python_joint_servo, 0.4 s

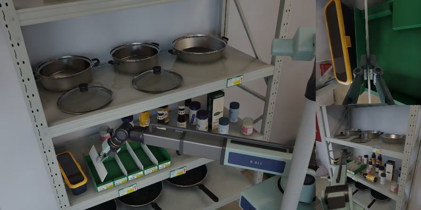R joints -46 92 154 148 7 -54 51, 655 671 89, 35 52 -78, -1 -83 -56, 3. Torso joints 628. Base. Camera -533 889 1075, 78 -36 -51, -44 -89 -5
arm.servo_j([-0.811, 1.608, 0.154, 0.148, 0.129, -0.941, 0.889])
arm.gripper.move(0.003)
torso.move(0.628)
base.move(0.000, 0.000, 0.000)

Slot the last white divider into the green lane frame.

arm.servo_j([-0.842, 1.647, 0.168, 0.162, -0.053, -1.155, 0.926])
arm.gripper.move(0.000)
